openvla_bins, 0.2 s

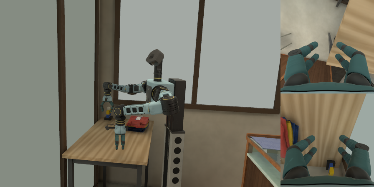R -299 149 1954, -4 99 16, -100 -4 -3, 60, tips 18 -38 131, 19 38 131, -19 38 131, -19 -38 131. L -128 319 1335, -5 99 16, -15 -16 97, 45, tips 18 30 131, 19 -31 131, -19 -31 131, -19 31 131. Base. Camera 1450, 4 -99 -16

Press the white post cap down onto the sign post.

131 133 110 129 127 128 137 128 128 128 128 128 128 128 128 128 128 128 128 128 128 128 128 128 128 102 128 128 128 128 128 128 128 128 128 128 128 128 128 128 128
